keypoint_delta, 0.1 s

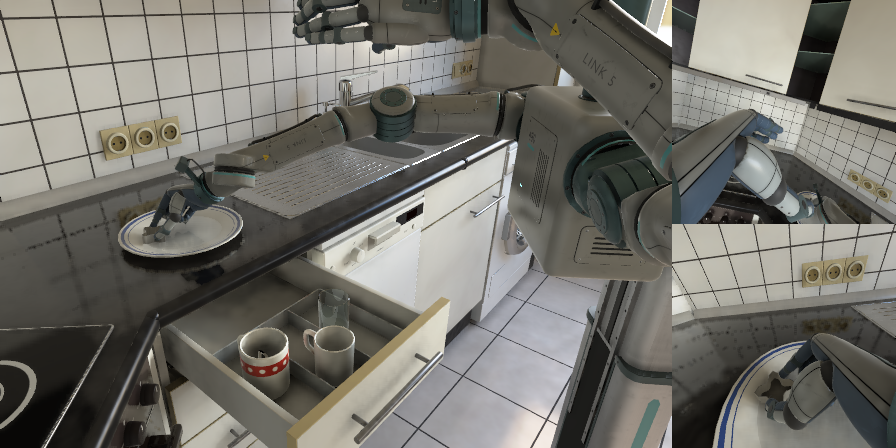R -371 421 853, -59 72 -36, -52 0 86, 17, tips 15 17 122, 16 64 123, 7 33 79, -8 30 71, -16 30 62. L 10 29 604, -57 42 70, 82 37 44, 93, tips 15 10 122, 21 -103 119, 4 -105 123, -13 -106 119, -28 -102 98. Camera 599, 0 43 90, 100 0 0

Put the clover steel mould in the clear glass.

R500498500492500513508500487t501513498i501490498m500499496r500499496l501500497 L500500500
